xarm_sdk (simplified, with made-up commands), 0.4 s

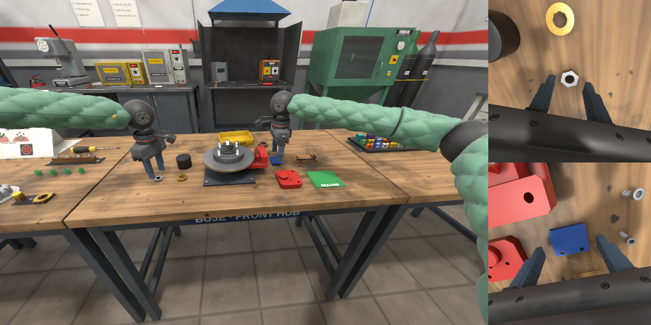R 798 -216 43, 0 0 -100, 100 0 0, 78. L 716 254 41, 0 0 -100, -93 36 0, 42. Base. Head -6 31. Camera 152 -9 410, 85 -9 -53, -10 -99 0
right.set_servo_cartesian([797.9, -215.8, 43.3, -180.0, 0.0, 89.8])
right.set_gripper_position(606)
left.set_servo_cartesian([715.9, 254.3, 40.8, -179.9, 0.1, -110.9])
left.set_gripper_position(328)
base.move(0.0, 0.0, 0.0)
head.move(-5.8, 31.2)

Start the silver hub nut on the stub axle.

right.set_servo_cartesian([797.9, -215.8, 43.3, -179.9, -0.1, 89.8])
left.set_servo_cartesian([715.9, 254.6, 29.7, -179.9, 0.1, -110.9])
